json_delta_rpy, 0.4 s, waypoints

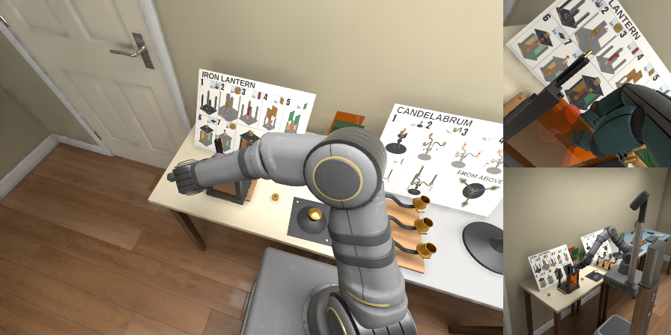R 343 372 159, 11 -3 -99, 99 -6 11, 0, tips 13 34 104, 20 44 106, 6 45 105. Base. Head 16 56. Camera 7 179 748, 54 15 -83, 28 -96 0

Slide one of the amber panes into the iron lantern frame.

{"arm": {"position": {"x": 0.0, "y": -0.1, "z": -1.5}, "rotation": {"roll": 0.5, "pitch": 0.2, "yaw": 0.0}, "grip": 0.06, "thumb": {"thumb_x": -0.1, "thumb_y": -2.8, "thumb_z": 0.2}, "index": {"index_x": 0.6, "index_y": 2.6, "index_z": 0.2}, "middle": {"middle_x": -0.3, "middle_y": 3.2, "middle_z": 0.1}}, "base": {"forward": 0.1, "left": -0.1, "turn_left": 0.0}, "head": {"pan": -0.1, "tilt": 0.0}}
